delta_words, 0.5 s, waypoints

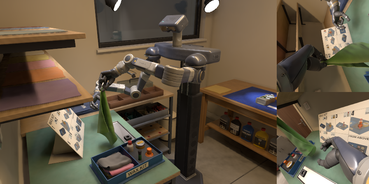R -294 584 1271, 56 48 -68, -78 0 -63, 36, tips 15 21 124, 24 72 125, 7 73 125, -10 40 66, -21 39 60. L -224 385 1080, -48 71 -52, 73 0 -68, 0, tips 14 -38 125, 24 -49 125, 4 -47 126, -10 -43 56, -22 -42 51. Base. Camera 1576, -1 35 94, 100 3 0

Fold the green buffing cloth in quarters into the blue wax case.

R right 1 down 4 near 7 tipright 1 open 1t500500500i500500500m500500500r500500500l500500499 L left 2 down 5 near 2 cw 9t503481493i497508497m501508496r500500500l501501501 B500500500
